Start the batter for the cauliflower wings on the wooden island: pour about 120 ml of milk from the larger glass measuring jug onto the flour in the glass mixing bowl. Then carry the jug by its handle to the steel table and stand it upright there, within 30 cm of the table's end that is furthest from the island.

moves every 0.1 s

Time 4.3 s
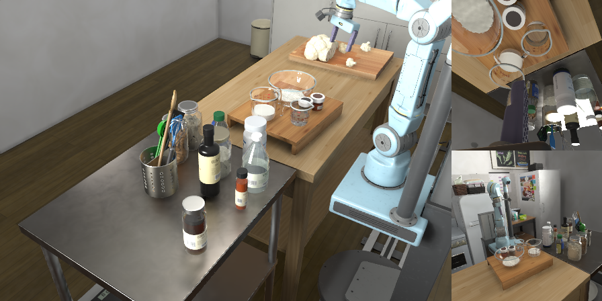C536 R596646626483598500553510416072e649606558

hold
R499501500501498500500
R498502500502496500500
R495505501504491499500
R492508502507486499495
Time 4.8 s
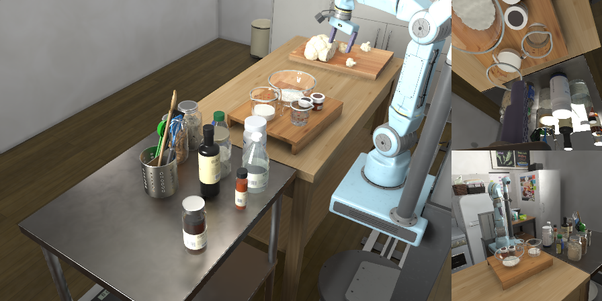C536 R595648626483599503561513422070e649606558

R489510503509481499500
R488511502511477499497
R487513503511475498500
R486513503512475498500
R486513503512475498500
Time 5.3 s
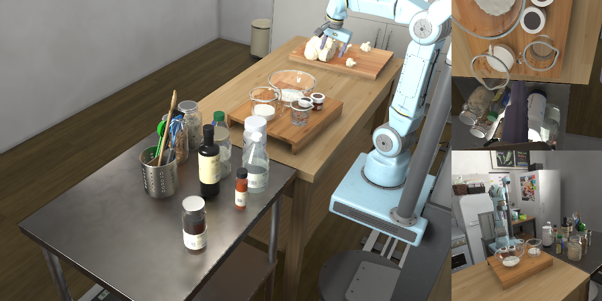C536 R589654628482597514586522455063e650606558

R486513502511475498495
R486513503510475498500
R486513503510475497497
R486513502510474497500
R486513501509474496500
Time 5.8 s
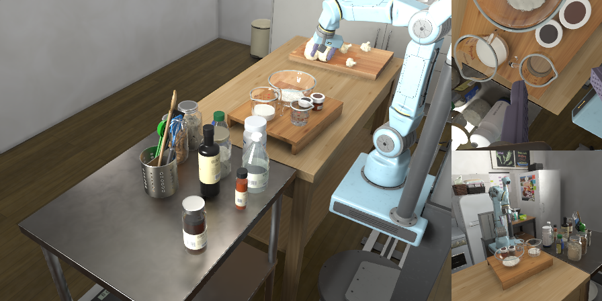C536 R580662629477594524597521511055e649606559

R486513502508475496500
R486513502508474495495
R486514502508474495500
R486514501507474494497
R486514501507474493500
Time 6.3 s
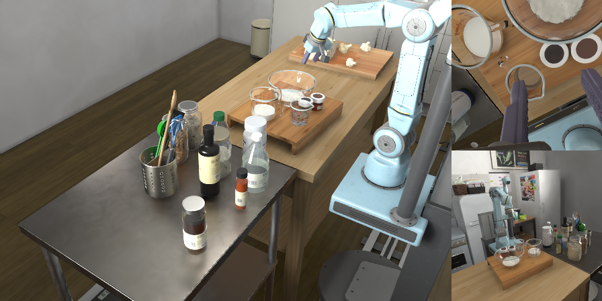C536 R572669630474593525581507558047e645606563

R486514502506474493500
R487513501506474492497
R487513502505475491495
R487514501505475490500
R487514502505475490497
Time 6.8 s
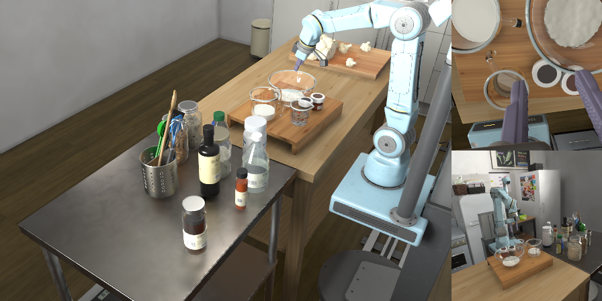C536 R565677631479595522545489589040e638607569

R487514501505475489500
R488514501504475487497
R488513502504476487500
R488513502504476487500
R488513501504476486500
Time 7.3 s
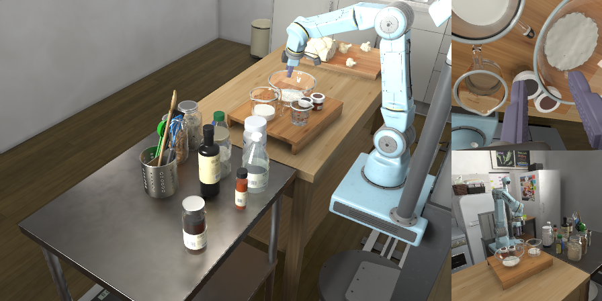C536 R559683632490597522502478597036e629609576

R488514502504476486496
R490515504504476488500
R492518504504475489500
R494518504504477491500
R496517505503480494500
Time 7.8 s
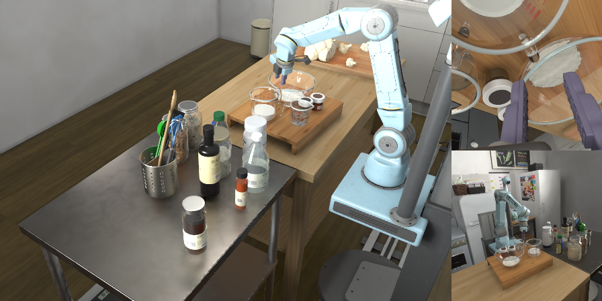C536 R554693634500596528450476583032e620612582

R498514504502484497500
R499509503501490498500
R500505501501495499500
R500502501
hold
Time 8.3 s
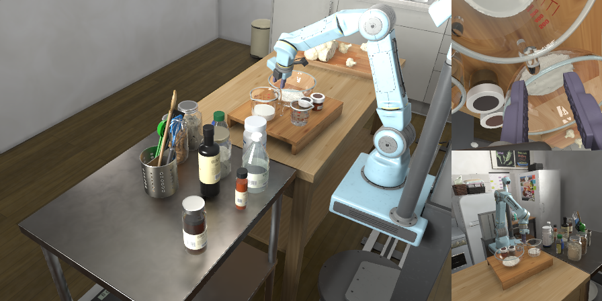C536 R554696635499595530439476575032e618613583

hold
R500501500
R500503500499500500500
R501505500497500498500
R501510501495500496500
R502516501494500495500
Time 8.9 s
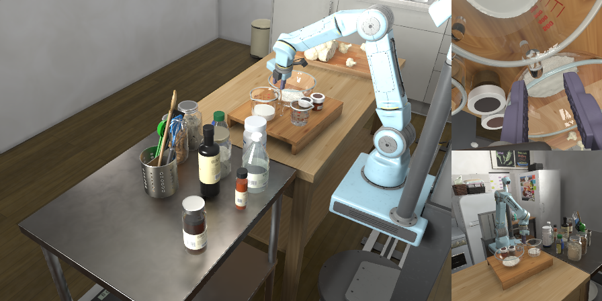C536 R554699635502597526438481576032e617614585

R502521502493500494500
R503523502493500494500
R503522503493500495500
R503519503494500495500
R502514502496500496500
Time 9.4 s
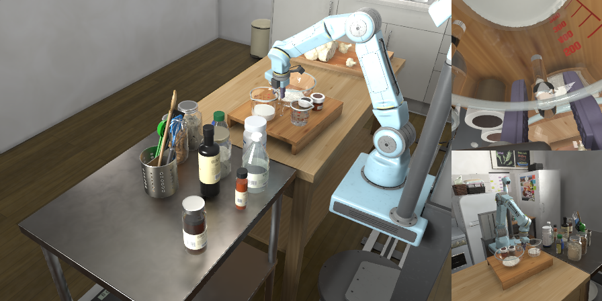C536 R555710637511598514437497578032e610619593

R500509501497500498486
R499503502
R497501504500500500468
R497500503
R498500502
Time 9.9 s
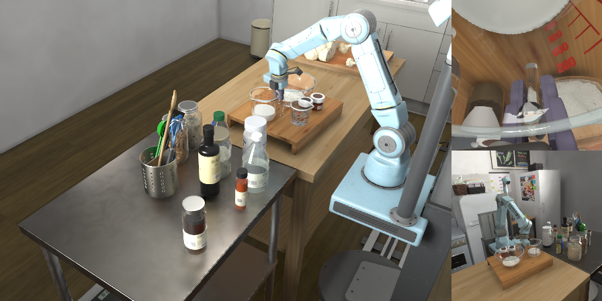C536 R554712638514598511437500578013e608620596

hold
hold
hold
R499495500
R499489499
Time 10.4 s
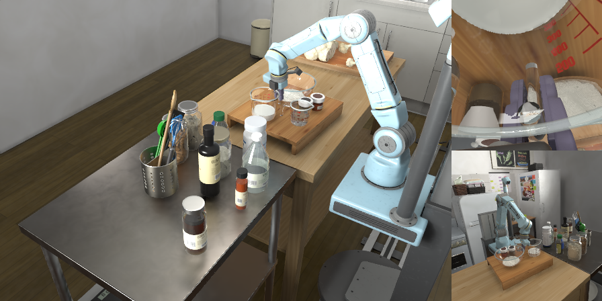C536 R554712638514598512437500578012e608621596

R498477498
R499467497
R500456498
R503453499499502501500
R513454504500504500500
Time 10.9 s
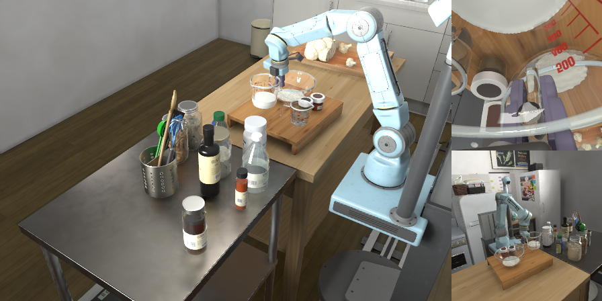C536 R555694637515598512437500578012e613617591

R524461510500505500500
R535470517500507499500
R542480521501509499500
R547487525502510497500
R549490525502510496500
